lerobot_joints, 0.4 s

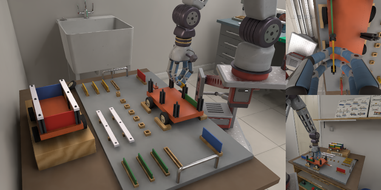R joints 62 17 135 -1 27 0, 455 -336 127, 0 -2 -100, 49 -87 2, 0, tips 18 -6 146, 18 7 146, -18 7 146, -18 -7 146. Torso joints 416. Base. Camera 1342 -412 546, -87 -7 -48, -8 100 1
{"j1.pos": 62.0, "j2.pos": 16.7, "j3.pos": 135.0, "j4.pos": -1.4, "j5.pos": 27.1, "j6.pos": -0.2, "grip.pos": 0, "thumb_x.pos": 18.4, "thumb_y.pos": -6.4, "thumb_z.pos": 145.7, "index_x.pos": 18.4, "index_y.pos": 6.9, "index_z.pos": 146.3, "middle_x.pos": -18.4, "middle_y.pos": 6.8, "middle_z.pos": 146.1, "ring_x.pos": -18.4, "ring_y.pos": -6.7, "ring_z.pos": 145.8, "t1.pos": 415.7, "forward.pos": 0.0, "left.pos": 0.0, "turn_left.pos": 0.0}

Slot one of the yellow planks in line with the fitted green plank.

{"j1.pos": 63.1, "j2.pos": 21.0, "j3.pos": 136.6, "j4.pos": 2.4, "j5.pos": 20.4, "j6.pos": -4.9, "grip.pos": 0, "thumb_x.pos": 18.4, "thumb_y.pos": -3.9, "thumb_z.pos": 144.2, "index_x.pos": 18.4, "index_y.pos": 1.9, "index_z.pos": 144.8, "middle_x.pos": -18.4, "middle_y.pos": 1.8, "middle_z.pos": 144.6, "ring_x.pos": -18.4, "ring_y.pos": -2.2, "ring_z.pos": 144.4, "t1.pos": 415.7, "forward.pos": -0.1, "left.pos": 0.0, "turn_left.pos": 0.0}
